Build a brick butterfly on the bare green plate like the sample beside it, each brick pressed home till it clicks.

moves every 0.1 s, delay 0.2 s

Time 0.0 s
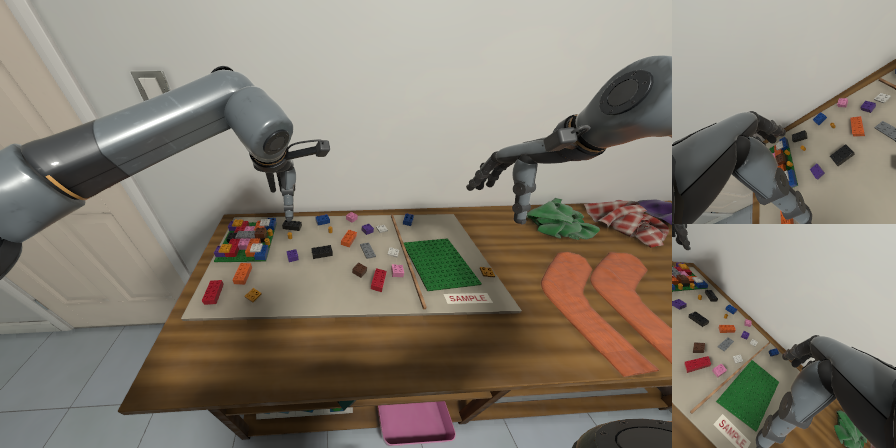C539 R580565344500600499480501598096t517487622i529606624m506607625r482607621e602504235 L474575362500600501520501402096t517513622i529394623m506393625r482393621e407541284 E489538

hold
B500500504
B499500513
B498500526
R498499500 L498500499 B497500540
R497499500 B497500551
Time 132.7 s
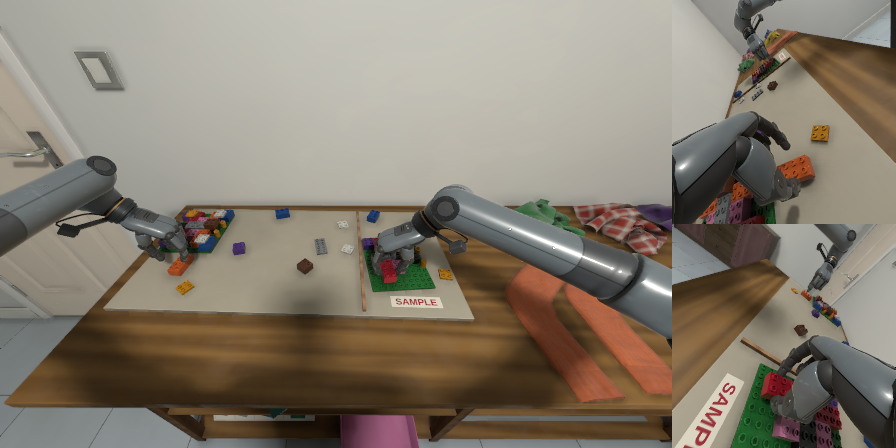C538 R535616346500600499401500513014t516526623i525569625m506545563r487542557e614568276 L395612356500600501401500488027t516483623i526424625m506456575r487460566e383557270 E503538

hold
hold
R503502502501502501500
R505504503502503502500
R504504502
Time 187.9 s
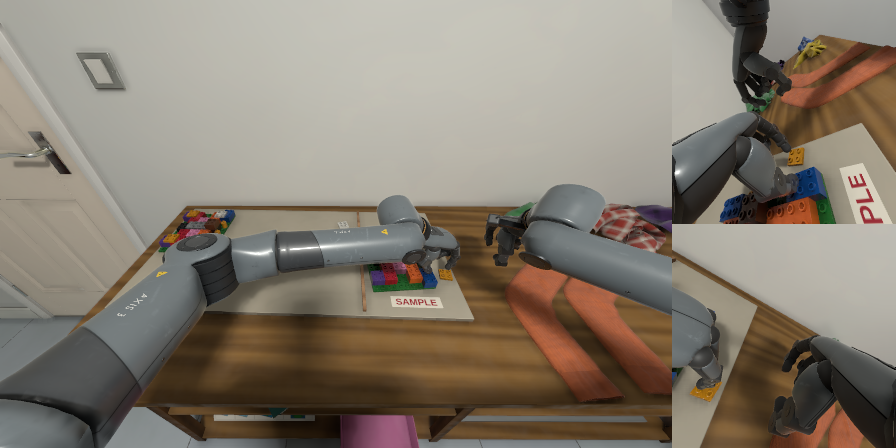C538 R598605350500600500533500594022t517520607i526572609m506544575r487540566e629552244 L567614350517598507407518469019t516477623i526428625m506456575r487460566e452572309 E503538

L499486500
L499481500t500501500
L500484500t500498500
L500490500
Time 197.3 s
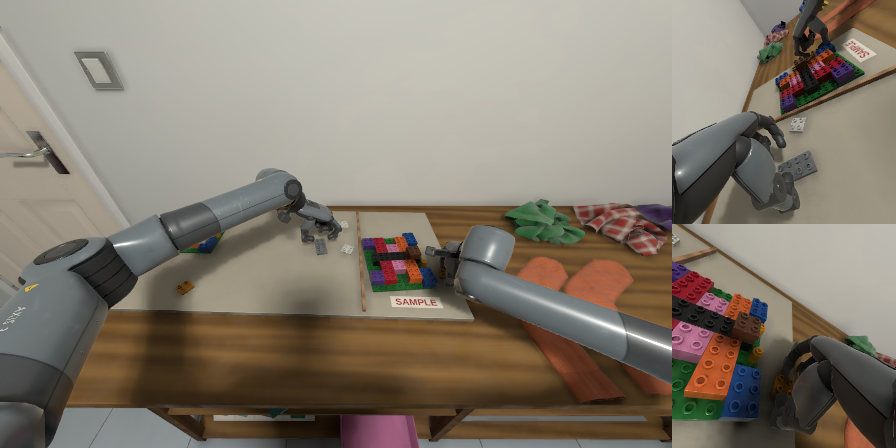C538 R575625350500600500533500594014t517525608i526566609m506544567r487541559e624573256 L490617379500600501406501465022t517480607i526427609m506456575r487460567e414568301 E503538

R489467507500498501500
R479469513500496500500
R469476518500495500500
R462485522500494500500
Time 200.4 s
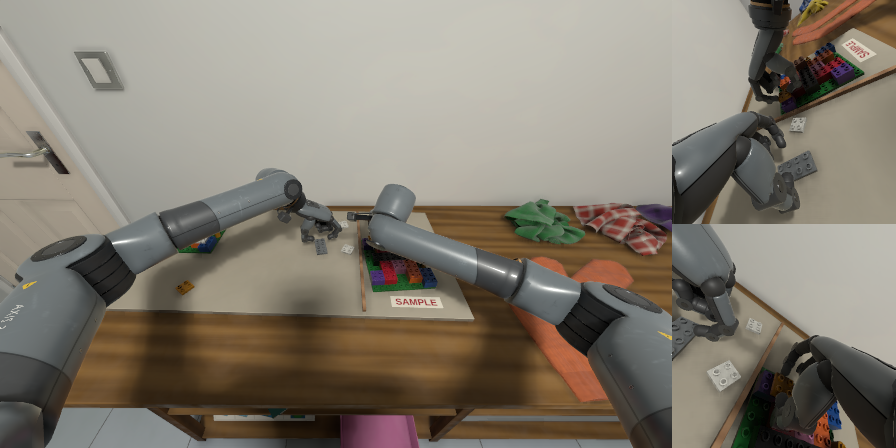C538 R530618377500600501508499600014t517525608i526566609m506544565r487541558e595579290 L490617379500600501406501465022t517480607i526427609m506456575r487460567e414567301 E503538

hold
hold
R500504500t500504498i499494497r500501500
R500507500t500508497i499491496
R500509499t501510497i499488495m500501499r500501499
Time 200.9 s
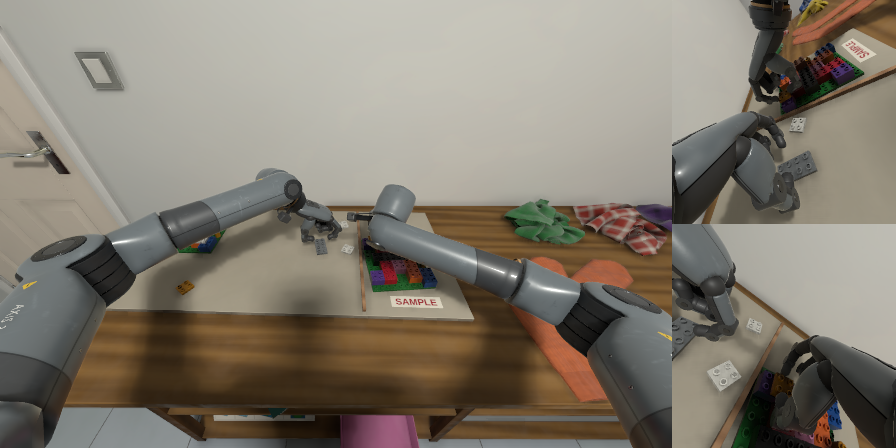C538 R530619377500600501508499600014t517525608i526566609m506544565r487541558e595579290 L490617379500600501406501465022t517480607i526427609m506456575r487460567e414567301 E503538

R500510499
R500511499t502510497i499488495
R500513499499500500500m500500499
hold
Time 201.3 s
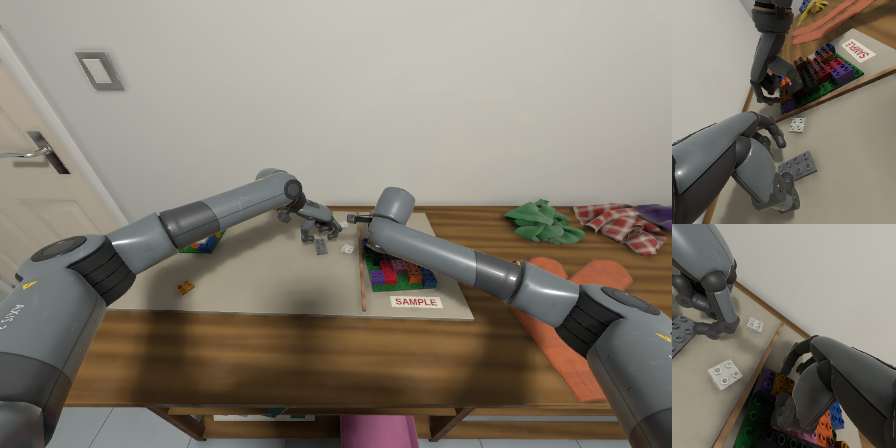C538 R530620377499600502508498600014t517525607i526566609m506545564r487542557e595580290 L490617379500600501406501465022t517480607i526427609m506456575r487460567e414567301 E503538

R500513499
R500510499
R500506500
R500503500
R500501500
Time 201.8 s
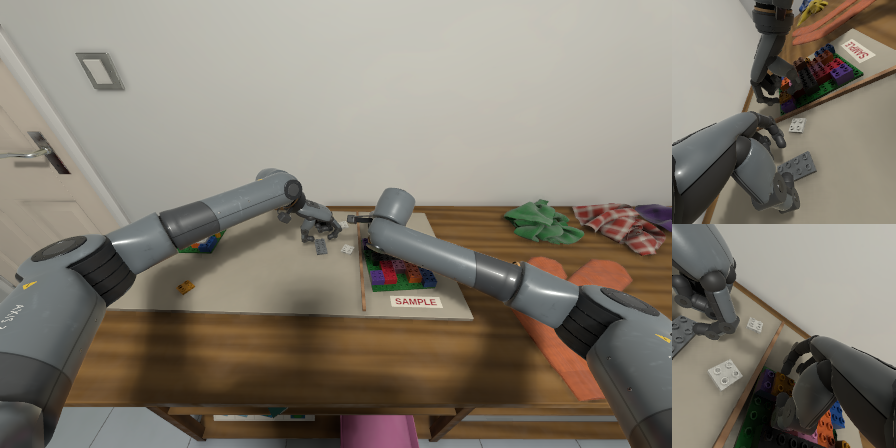C538 R530620378499600502508498600014t517525607i526567609m506545564r487542557e595580290 L490617379500600501406501465022t517480607i526427609m506456575r487460567e414567301 E503538

hold
R500501500
hold
hold
R500500500t501505498i500494497 L500505500
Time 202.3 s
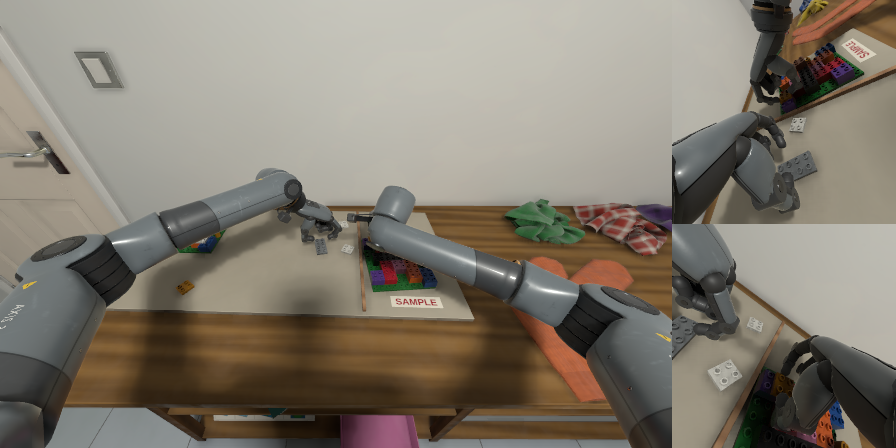C538 R530620377499600501508499600014t517525608i526566609m506545564r487542557e595580289 L490617379500600501406501465022t517480607i526427609m506456575r487460567e414567301 E503538

R500499500t500500499i500499500 L499510500
Rt500499500i500501500 L499512500
Rt500498500i500502500 L500511500500499500500
Rt500497500i500503500 L500510500
Rt500498500i500504500m500499504r500499503 L500509500
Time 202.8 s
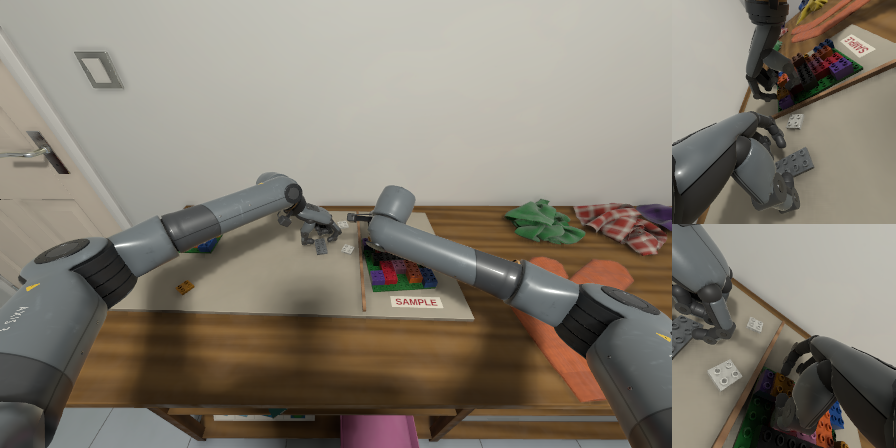C538 R530619377499600501508499600015t517524608i526566609m506545564r487542557e595580289 L490621379500600501406500465022t517480607i526427609m506456575r487460567e414568300 E503538

Rm500500506r500499505 L500505500
Rt501500500i500501500m500500506r500499505
Rm500500506r500499505
Rm500500505r500499505 L500500500t500495500i500505500
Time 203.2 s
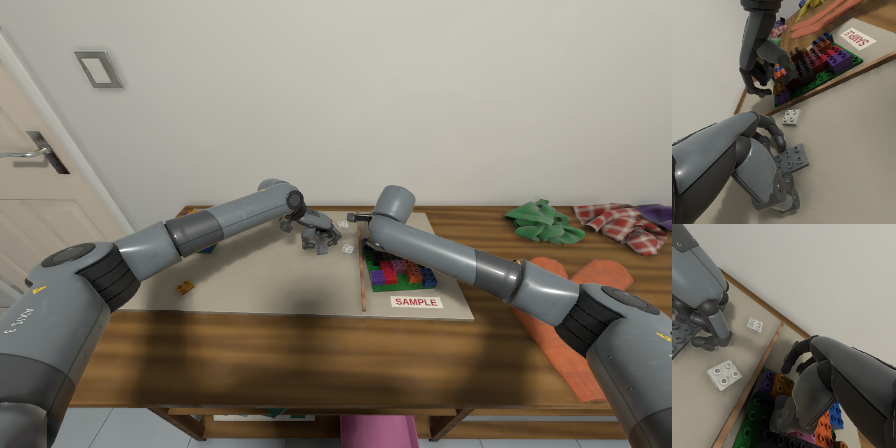C538 R530619377499600501508499600019t517522608i526570609m506544567r487541560e595580289 L490624379500600501407500464022t517480607i526427609m506456575r487460567e415570300 E503538

Rm500500504
Li500505500
Li500505500
Rm500500501 Lt500499500i500505500
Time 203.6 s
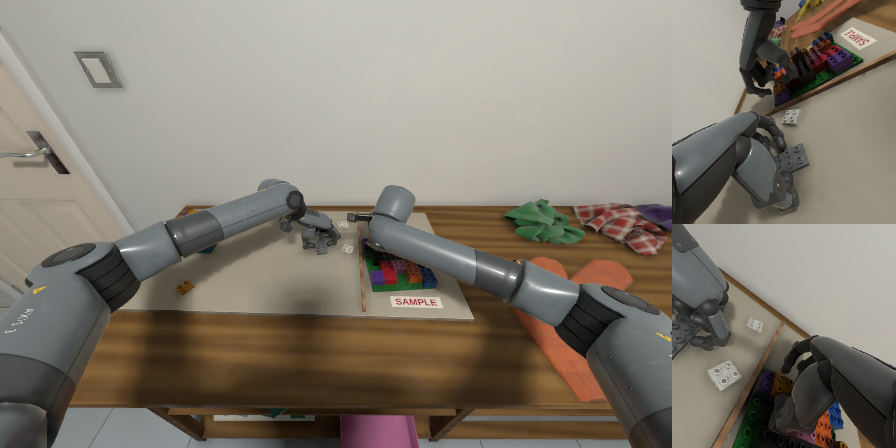C538 R530619377499600501508499600019t517522608i526570609m506544573r487540566e595580289 L490624379500600501407500464017t517477607i526431609m506456575r487460567e415570300 E503538

Li500501500
Lt500500499i500502499m500500499r500500499
Lt500498499i500503498m500500497r500500497
hold
Lt500496499i499505498m500500497r500500497
Lm500500497r500500497
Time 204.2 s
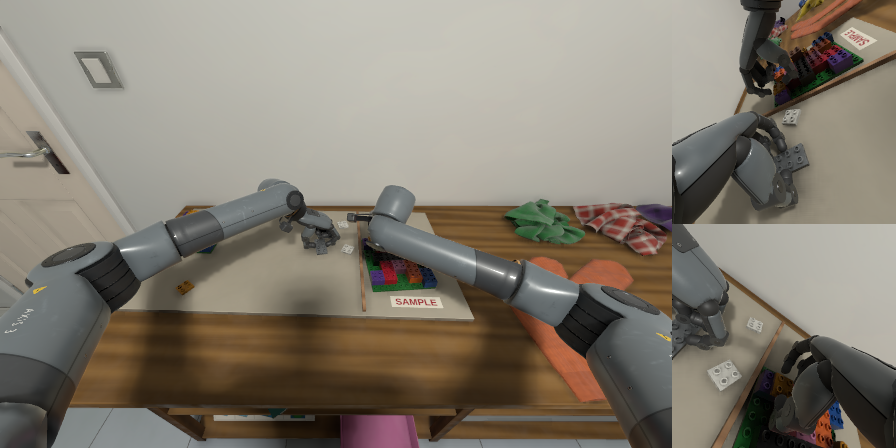C538 R530619377499600501508499600019t517522608i526570609m506544575r487540566e595580289 L490624379500600501407500464014t517476607i526434609m506456574r487460566e415570300 E503538

Lm500500497r500500497
Lm500500497r500500497
hold
Lm500500497r500499498
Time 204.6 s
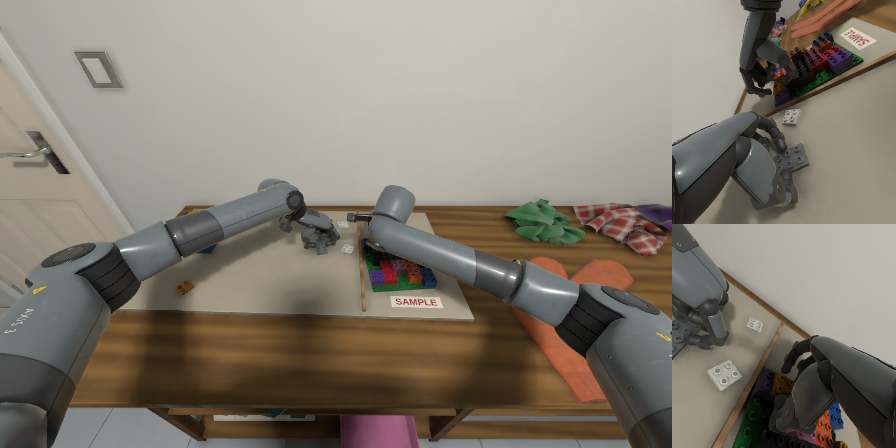C538 R530619377499600501508499600019t517522608i526570609m506544575r487540566e595580289 L490624379500600501407500464014t517475608i526434609m506456570r487460562e415570300 E503538

hold
L500501500
Lm500499498r500499499
hold
hold
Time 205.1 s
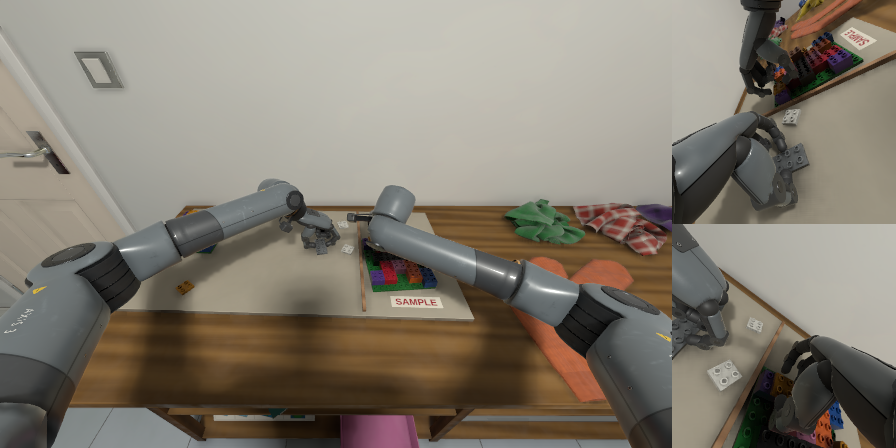C538 R530619377499600501508499600019t517522608i526570609m506544575r487540566e595580290 L490624379500600501407500464014t517475608i526434609m506456566r487459559e415570300 E503538

R500492500 L500498500
R502485500e503490502 L500494500
R509478503 L500486500
R519476507500499500500t500498500i500503500 L501478500
R532479512500497500500 L505469499500497500500
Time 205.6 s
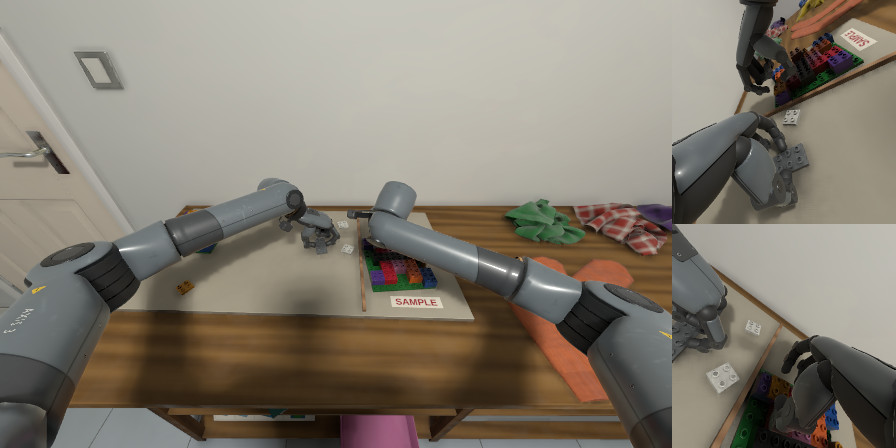C538 R530616377499600501508499600019t517522608i526570609m506544575r487540566e596578290 L490623379500600501407500464014t517475608i526434609m506455565r487458558e414569300 E503538

R543485516500496500500 L509464497500493501500
R549490518500496500500 L515470495500488501500
R551491519500496500500 L520480493500484500500
R551491520500496500500e511488494 L522490492500482499500e501491501
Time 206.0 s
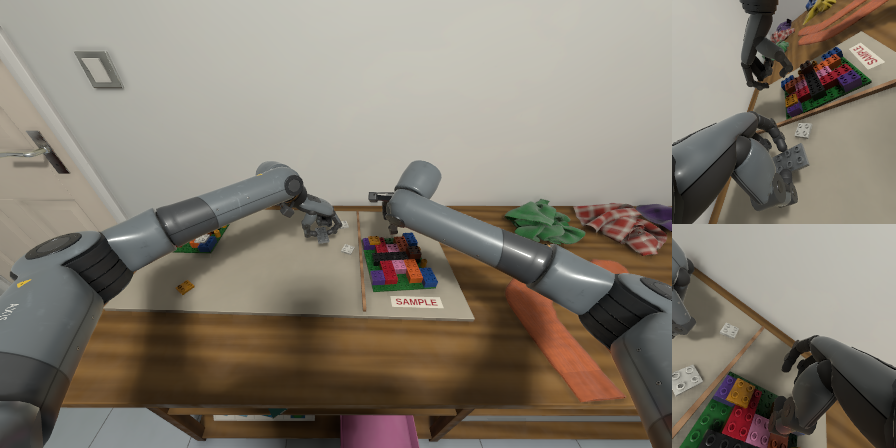C538 R543607382499600501505499600022t517520608i526573609m506544575r487540566e601573288 L492611378500600501408500460014t517475608i526434609m506455565r487458558e414564301 E503538

R550491520500496499500e508487495 L523496493500481499500
R551491519500496499500 L524499492500480500500
R550492519500496500500 L524500492500481500500
R547494518500496500500 L524500492500481500500
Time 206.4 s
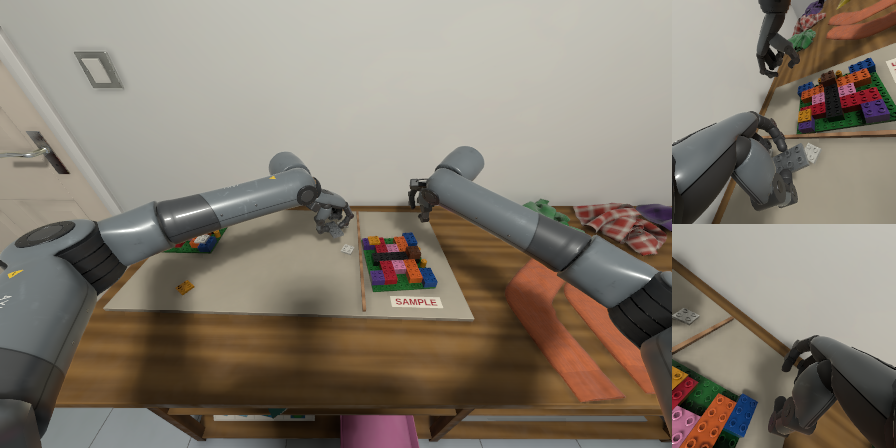C538 R565604391500600501498499600022t517520608i526573609m506544575r487540566e605568285 L501605375500600501422501437014t517475608i526434609m506455565r487458558e414561301 E503538

R540498515500496500500 L524500492500481500500
R528504511 L523499493500480500500
R517507506500499499500 L523499493500480500500
R508507503 L523500492500481500500
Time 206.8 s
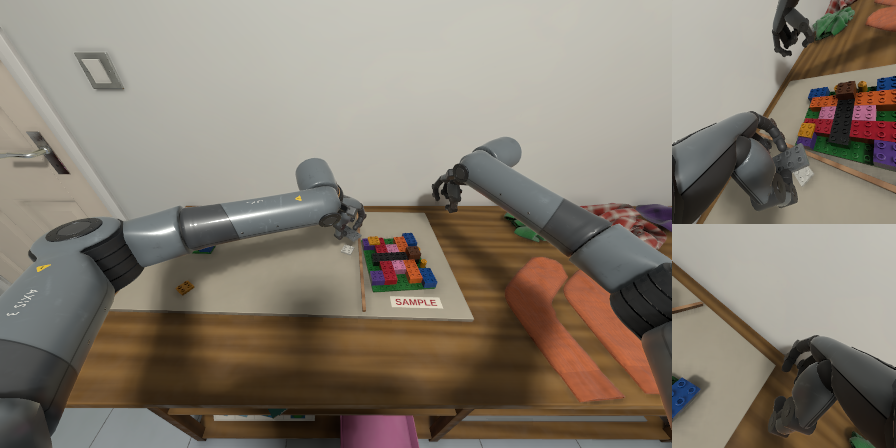C538 R585602398499600500492500600022t517520608i526573609m506544575r487540566e604566286 L512605372500600501443500418014t517475608i526434609m506455565r487458558e420561304 E503538

R502505501 L523500492500481500500
L523499492500481500500
L524499492500481500500
L523500492501481500500
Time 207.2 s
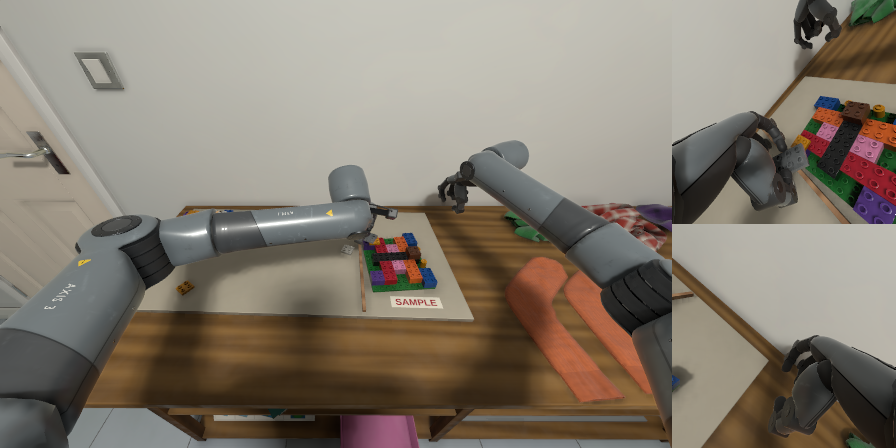C538 R590604400500600500491500600022t517520608i526573609m506544575r487540566e603566288 L522605369500600500469500405014t517475608i526434609m506455565r487458558e430563308 E503538

L523499492501481500500e535497504
L523500493500481500500e537497502
R500500500 L522502493500482500500e537499500
L519510493500484500500
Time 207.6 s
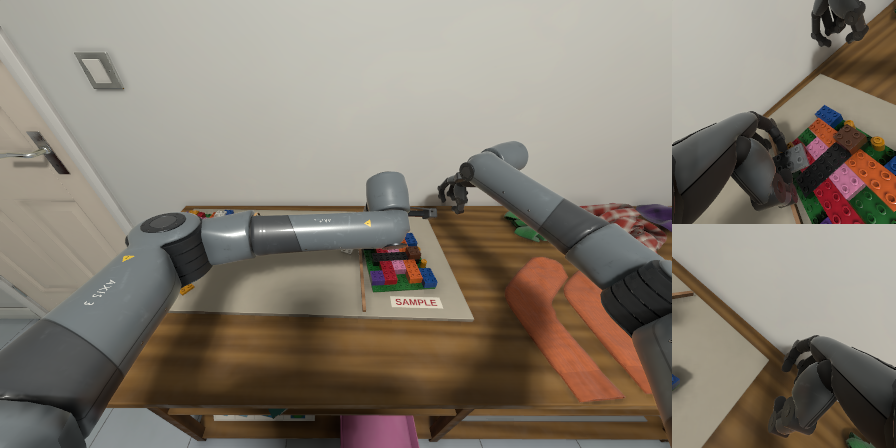C538 R590605400500600500491500600022t517520608i526573609m506544575r487540566e603566287 L532605365500600501498501400014t517475608i526434609m506455565r487458558e444563310 E503538

L515516495500488500500
L508520497500493500500
L502520499
L500514500
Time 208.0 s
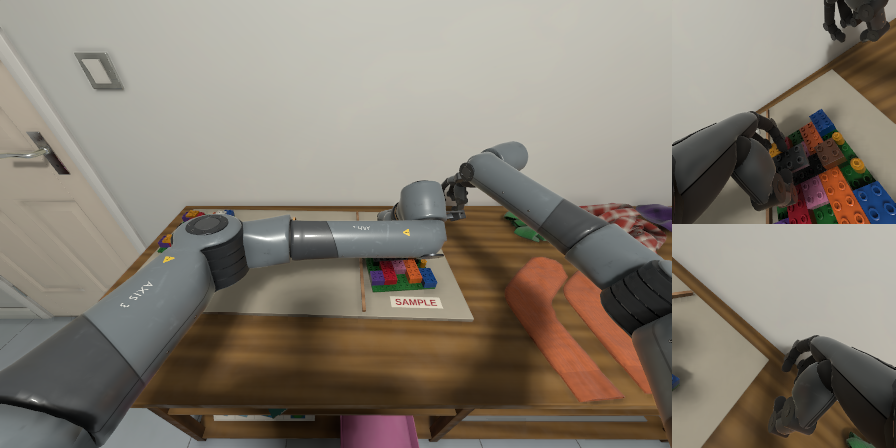C538 R590605400500600500491500600022t517520608i526573609m506544575r487540566e603566288 L540609363500600500522500402014t517475608i526434609m506455565r487458558e458564309 E503538

L499506500
hold
L500501500
hold
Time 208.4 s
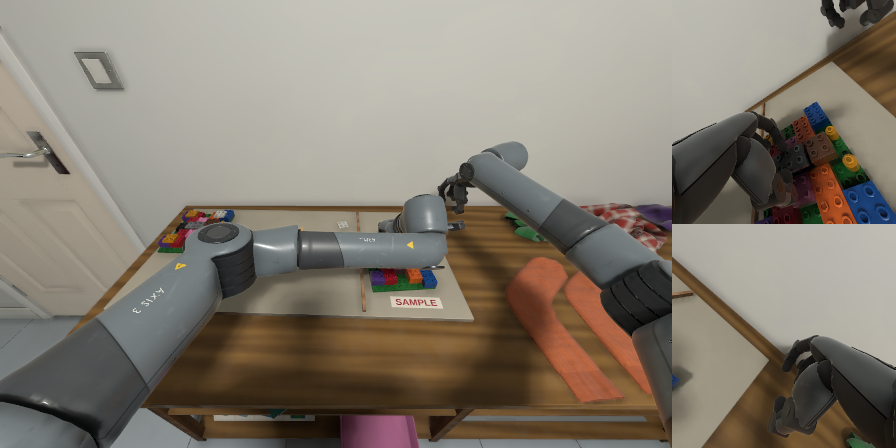C538 R590605400500600500491500600022t517520608i526573609m506544575r487540566e603566287 L541615363500600500524500403014t517475608i526434609m506455565r487458558e460567308 E503538

hold
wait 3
L502501500
L504503500500499499500
L503504500
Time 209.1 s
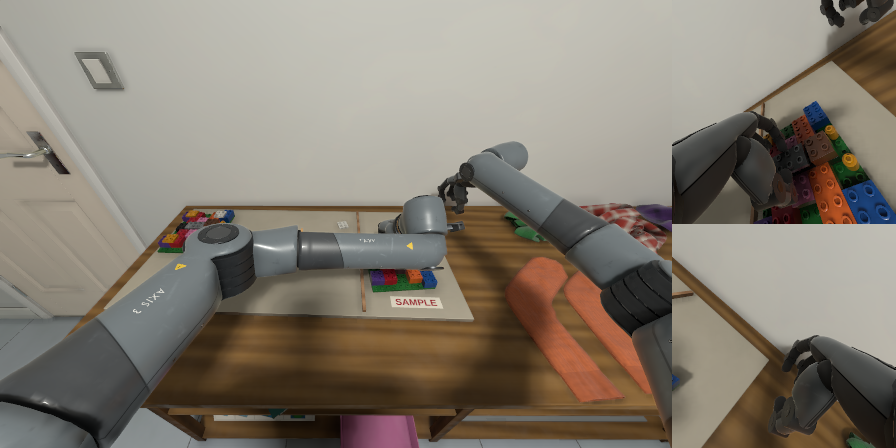C538 R590605400500600500491500600022t517520608i526573609m506544575r487540566e603566288 L541615363500600500524500403014t517475608i526434609m506455565r487458558e460567308 E503538

L501504499
L500503499
L500502500
hold
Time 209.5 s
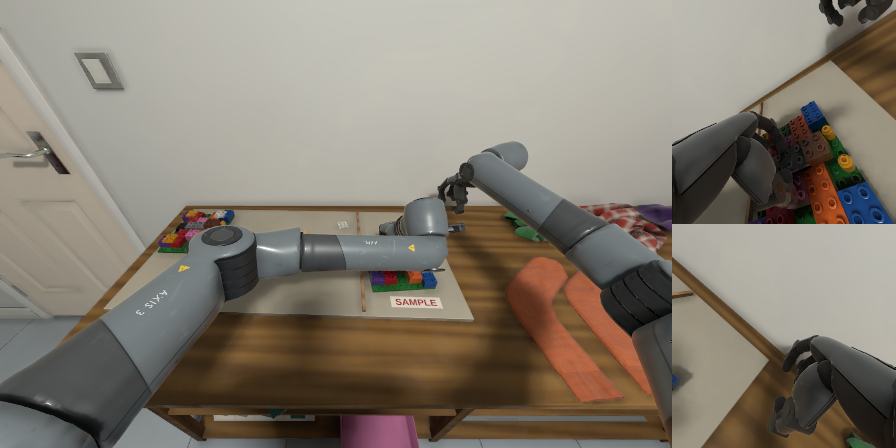C538 R590605400500600500491500600022t517520608i526573609m506544575r487540566e603566287 L542617363501600500525500403014t517475608i526434609m506455565r487458558e461568308 E503538

L500502500
hold
hold
hold
L500505500t502494498i499508497m500500501
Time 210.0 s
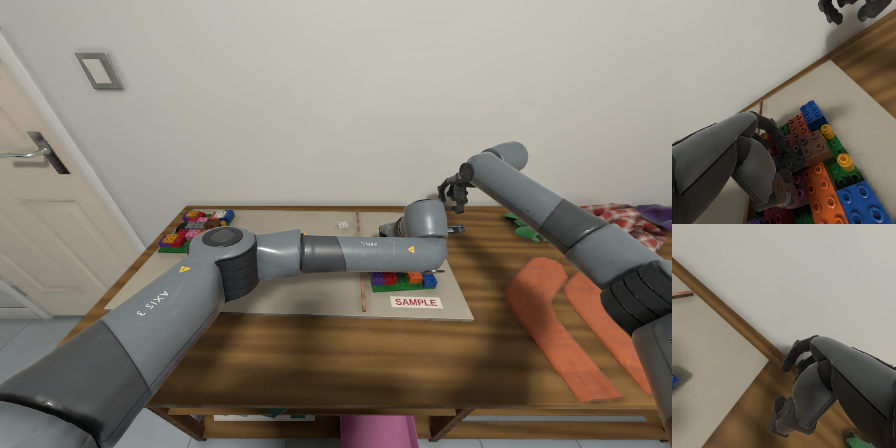C538 R590605400500600500491500600022t517520608i526573609m506544575r487540566e603566288 L542617363501600500525500403014t517475608i526434609m506455565r487458558e461568308 E503538

L500508499t502490496i499512495
L500510499500500500500m500500499r500499499
L500513499
L500515499
L500516499r500500499
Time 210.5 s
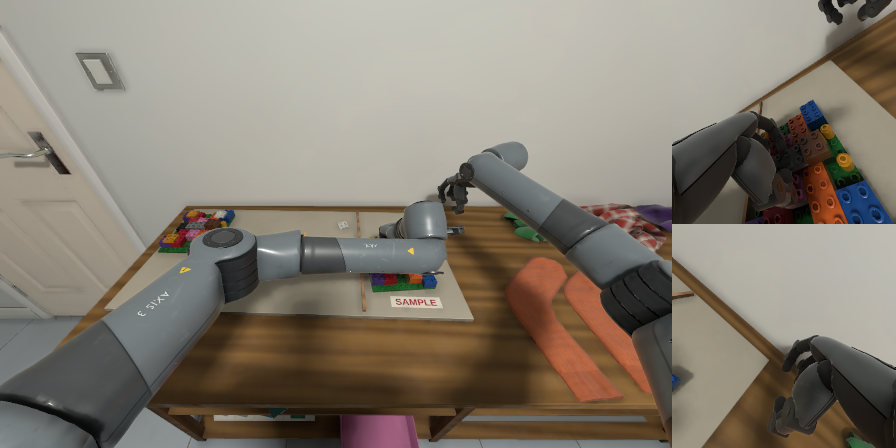C538 R590605401500600500491500600022t517520608i526573609m506544575r487540566e603566288 L543618363502600501525501403014t517475607i526433609m506455565r487458558e461569308 E503538

L500516499
hold
L500512499
L500507500e499498500
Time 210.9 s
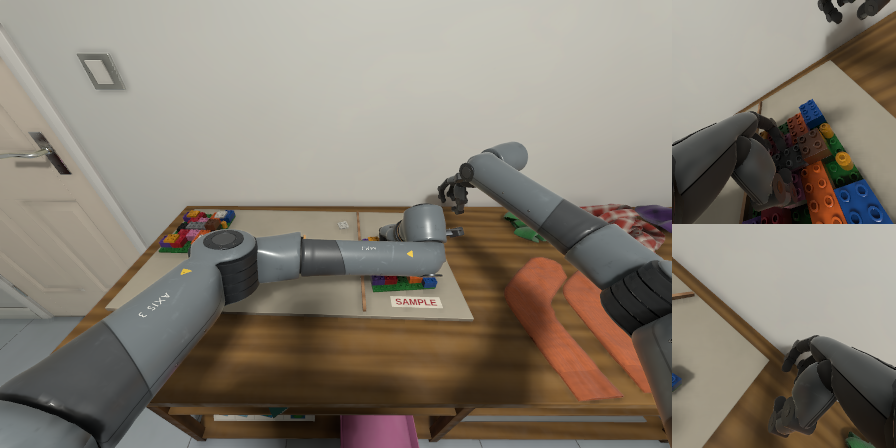C538 R590604401500600500491500600022t517520608i526573609m506544575r487540566e603566288 L543619363502600502525502403014t517475607i526433608m506455564r486457557e461570309 E503538

L500504500
L500502500
L500501500
hold
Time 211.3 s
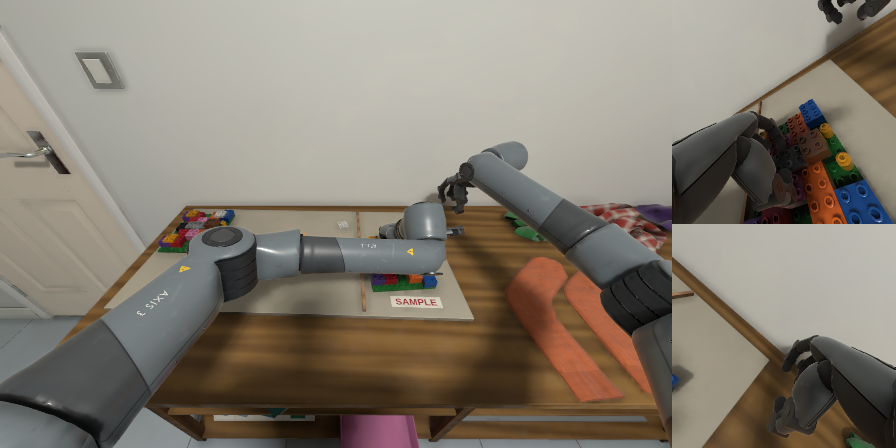C538 R590605400500600500491500600022t517520608i526573609m506544575r487540566e603566288 L542618363502600501525501403014t517475607i526433609m506455564r486457557e461568308 E503538

hold
L500501500t501495498i500506497
L500500500t500500499i500501500
Lt500501500i500499500
Lt500502500i500498500
Lt500503500i500497500
L500498499t500502500i500497500
L500495500
